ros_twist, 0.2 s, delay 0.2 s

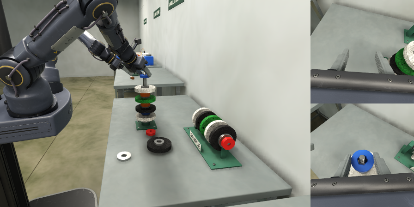R 540 7 290, 63 41 -66, 55 -84 0, 49. L 506 199 266, 76 -1 -64, -1 -100 0, 59. Base. Camera 247 -937 467, 33 89 -32, 94 -35 0

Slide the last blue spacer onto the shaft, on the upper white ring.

right_twist: {linear: {x: 0.002, y: 0.001, z: -0.079}, angular: {x: 0.00, y: 0.00, z: 0.00}}
right_gripper: {position: 0.040}
left_twist: {linear: {x: 0.000, y: 0.000, z: 0.000}, angular: {x: 0.00, y: 0.00, z: 0.00}}
left_gripper: {position: 0.058}
cmd_vel: {linear: {x: 0.000, y: 0.000}, angular: {z: 0.00}}
